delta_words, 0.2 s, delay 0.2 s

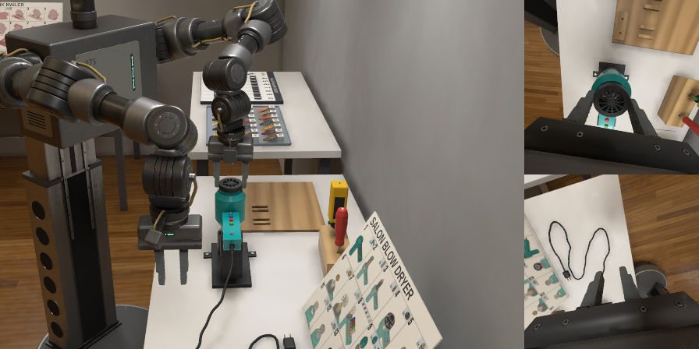R -150 649 922, 0 100 0, -100 0 -7, 29. L -64 676 1382, -1 100 5, 100 1 -3, 59. Base. Camera 900, 1 43 90, 100 -2 0

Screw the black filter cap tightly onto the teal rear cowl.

R away 1 L down 4 tipnear 3 close 6 B500500500
